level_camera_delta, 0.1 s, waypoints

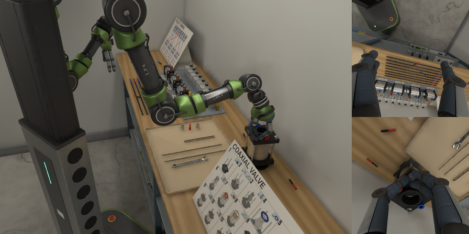R 341 735 975, -1 100 1, -87 -2 48, 1, tips 0 -10 145, 12 11 147, -12 6 143. L -361 644 1492, 0 100 0, -44 0 90, 126, tips 0 75 145, 12 -74 147, -12 -74 147. Base. Camera 1780, 0 55 83, 100 -1 0

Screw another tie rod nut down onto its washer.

R501501496499555499499t500501500i500495499m500500500 L501500500500499500500 B500500500
